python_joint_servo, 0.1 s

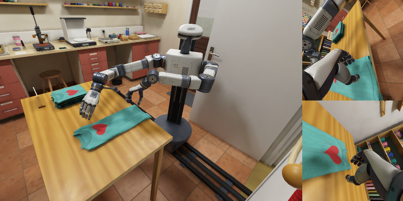R joints 74 49 -58 67 63 -51 -16, 761 -407 81, 34 -24 -91, 88 43 22, 46, tips 15 16 124, 21 77 125, 4 77 125, -12 78 122, -28 80 109. L joints 93 -4 -85 70 92 -56 -28, 539 -227 79, 28 -2 -96, 11 99 1, 46, tips 15 -16 124, 21 -78 125, 4 -77 125, -13 -78 122, -27 -80 110. Torso joints 521. Base. Camera 1275 103 625, -80 -24 -55, -31 95 5
right.servo_j([1.299, 0.856, -1.011, 1.176, 1.103, -0.896, -0.271])
right.gripper.move(0.046)
right.move_thumb(0.015, 0.016, 0.124)
right.move_index(0.021, 0.077, 0.125)
right.move_middle(0.004, 0.077, 0.125)
right.move_ring(-0.012, 0.078, 0.122)
right.move_little(-0.028, 0.080, 0.109)
left.servo_j([1.626, -0.070, -1.489, 1.229, 1.611, -0.975, -0.482])
left.gripper.move(0.046)
left.move_thumb(0.015, -0.016, 0.124)
left.move_index(0.021, -0.078, 0.125)
left.move_middle(0.004, -0.077, 0.125)
left.move_ring(-0.013, -0.078, 0.122)
left.move_little(-0.027, -0.080, 0.110)
torso.move(0.521)
base.move(0.000, 0.000, 0.000)

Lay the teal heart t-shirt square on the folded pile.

right.servo_j([1.301, 0.871, -1.012, 1.244, 1.056, -0.966, -0.107])
left.servo_j([1.648, -0.037, -1.512, 1.237, 1.622, -0.956, -0.370])
left.gripper.move(0.047)
torso.move(0.518)
